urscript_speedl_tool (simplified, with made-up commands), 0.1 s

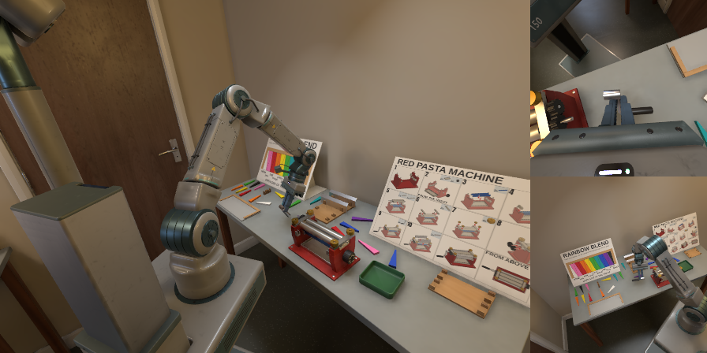R 17 496 848, -44 88 -18, -34 2 94, 7. Base. Camera 1371, -5 38 92, 99 13 0

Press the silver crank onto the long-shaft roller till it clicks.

speedl(in_tool([-0.058, -0.101, 0.011, 0.34, 0.57, -0.48]), a=5)
rq_move(255)
set_base([0.000, 0.000, 0.00])
